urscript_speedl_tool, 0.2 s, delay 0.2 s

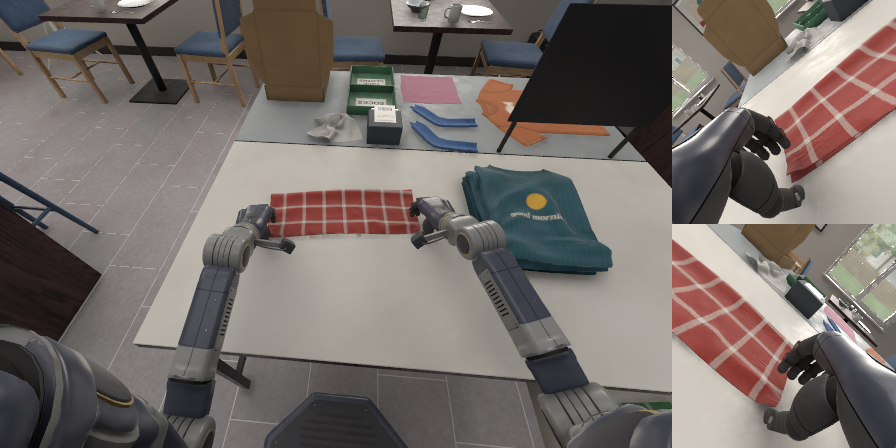R 222 600 471, -7 95 31, -19 -32 93, 45, tips 15 17 125, 21 77 125, 4 77 126, -13 77 122, -28 79 110. L -177 599 445, 1 95 31, -4 31 -95, 46, tips 15 -17 124, 21 -77 125, 4 -78 125, -13 -78 122, -28 -80 109. Base. Head 5 52. Camera 1431, 0 79 61, 100 0 0

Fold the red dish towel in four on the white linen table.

speedl(in_tool([-0.008, 0.011, -0.079, 0.09, 0.03, 0.01]), a=5) # right
rq_move(100) # right
set_thumb([0.000, -0.013, 0.000]) # right
set_index([0.000, 0.013, 0.000]) # right
set_middle([0.000, 0.016, 0.000]) # right
set_ring([0.000, 0.013, 0.000]) # right
set_little([0.000, 0.011, 0.000]) # right
speedl(in_tool([-0.009, -0.013, -0.079, -0.10, 0.01, 0.00]), a=5) # left
rq_move(99) # left
set_thumb([0.000, 0.013, 0.000]) # left
set_index([0.000, -0.012, 0.000]) # left
set_middle([0.000, -0.012, 0.000]) # left
set_ring([0.000, -0.012, 0.000]) # left
set_little([0.002, -0.010, 0.000]) # left
set_base([0.000, 0.000, 0.00])
set_head([0.00, 0.00])
